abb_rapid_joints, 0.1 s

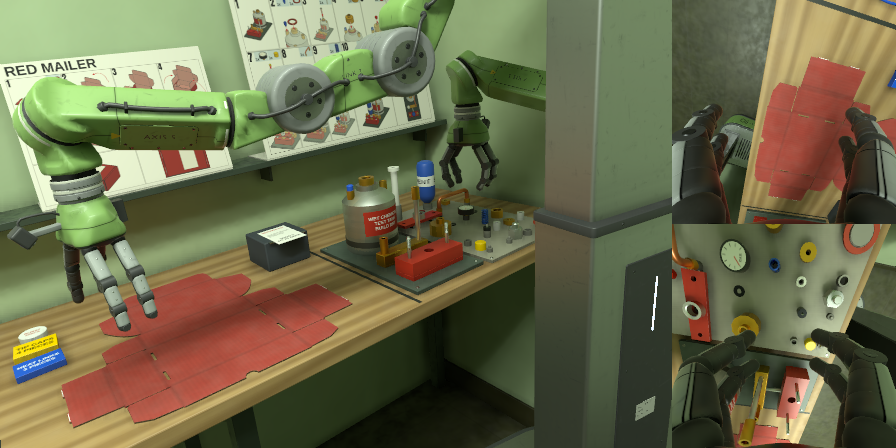R joints -34 -47 73 82 129 137 -40, 317 -34 143, 0 1 -100, -92 -38 -1, 58, tips 19 -37 147, 18 37 147, -18 37 147, -18 -37 146. L joints 91 32 36 33 136 125 -112, 73 763 180, 0 0 -100, 92 40 0, 126, tips 18 74 147, 18 -74 147, -18 -74 147, -18 74 147. Torso joints 806. Base. Camera -633 701 458, 88 -35 -31, -41 -91 -12
T_ROB_R: MoveAbsJ [-33.8,-47.4,73.3,82.0,128.9,136.9,-40.1], vmax, fine, tool0;
T_ROB_R: g_MoveTo 58.4;
T_ROB_R: Set_thumb [18.7,-37.4,146.7];
T_ROB_R: Set_index [18.4,37.0,146.7];
T_ROB_R: Set_middle [-18.4,37.4,146.9];
T_ROB_R: Set_ring [-18.4,-37.5,146.4];
T_ROB_L: MoveAbsJ [90.8,31.8,36.2,32.6,135.9,125.5,-111.6], vmax, fine, tool0;
T_ROB_L: g_MoveTo 126.1;
T_ROB_L: Set_thumb [18.4,74.0,146.6];
T_ROB_L: Set_index [18.4,-74.1,146.5];
T_ROB_L: Set_middle [-18.4,-74.1,146.5];
T_ROB_L: Set_ring [-18.4,74.1,146.5];
Set_torso [806.0];
Set_base [0.0,0.0,0.0];

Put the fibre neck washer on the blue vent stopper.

T_ROB_R: MoveAbsJ [-24.6,-56.6,68.5,91.6,133.2,130.0,-52.8], vmax, fine, tool0;
T_ROB_R: Set_thumb [18.7,-37.5,146.7];
T_ROB_R: Set_index [18.4,36.6,146.7];
T_ROB_R: Set_middle [-18.4,37.9,147.0];
T_ROB_R: Set_ring [-18.4,-37.1,146.4];
T_ROB_L: MoveAbsJ [90.8,31.5,38.0,31.1,135.9,125.5,-111.6], vmax, fine, tool0;
Set_torso [801.0];
